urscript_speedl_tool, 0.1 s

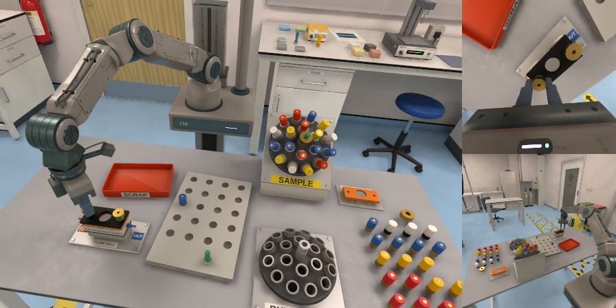R -329 550 442, 0 100 0, 66 0 -75, 24. Camera 653, 3 63 77, 100 -5 0

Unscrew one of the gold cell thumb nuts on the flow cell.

speedl(in_tool([-0.008, 0.005, 0.010, 0.00, 0.00, 0.00]), a=5)
rq_move(175)
